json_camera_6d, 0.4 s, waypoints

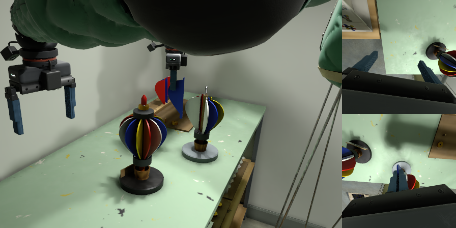R 8 -99 1078, -4 93 36, 9 -35 93, 3. L -268 12 647, -5 93 36, 61 -25 75, 110. Base. Camera 547, 6 -93 -35
{"right": {"position": [0.008, -0.099, 1.078], "rotation": [-0.995, -0.067, 0.075, 0.094, -0.351, 0.932], "gripper": 0.003}, "left": {"position": [-0.268, 0.012, 0.647], "rotation": [-0.794, -0.255, 0.552, 0.606, -0.253, 0.754], "gripper": 0.110}, "base": [0.000, 0.000, 0.000]}

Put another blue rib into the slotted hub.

{"right": {"position": [0.046, -0.064, 1.068], "rotation": [-0.997, -0.031, -0.064, -0.049, -0.354, 0.934], "gripper": 0.000}, "left": {"position": [-0.268, 0.012, 0.647], "rotation": [-0.794, -0.255, 0.552, 0.606, -0.251, 0.755], "gripper": 0.110}, "base": [0.000, 0.000, 0.000]}
